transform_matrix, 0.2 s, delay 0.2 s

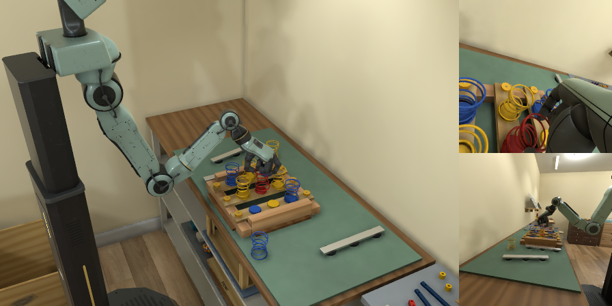R 586 -182 143, 0 0 -100, 65 -76 0, 31, tips 21 21 133, 21 90 134, 8 53 78, -13 51 70. Camera -312 -1288 1112, 48 71 -52, 83 -56 -1
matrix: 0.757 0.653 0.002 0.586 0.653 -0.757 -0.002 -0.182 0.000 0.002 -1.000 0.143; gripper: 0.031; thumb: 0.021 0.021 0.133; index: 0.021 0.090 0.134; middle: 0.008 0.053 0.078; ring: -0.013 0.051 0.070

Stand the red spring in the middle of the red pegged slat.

matrix: 0.757 0.653 -0.016 0.586 0.653 -0.756 0.039 -0.181 0.014 -0.040 -0.999 0.144; gripper: 0.016; thumb: 0.021 0.024 0.132; index: 0.022 0.087 0.133
